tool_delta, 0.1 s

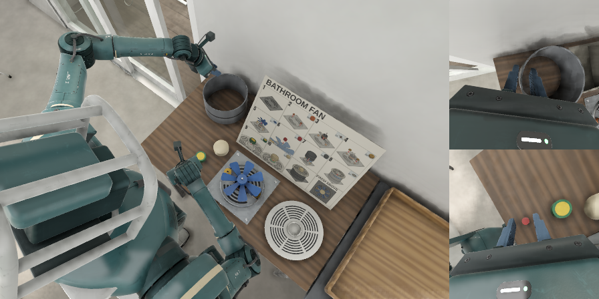R -191 1002 348, -26 88 39, 84 1 54, 37. L -68 916 707, 46 86 23, 45 0 -90, 23. Base. Camera 1051, -3 92 38, 100 4 0

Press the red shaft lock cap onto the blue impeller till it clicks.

R492500514500501500500 L500500500 B500500500
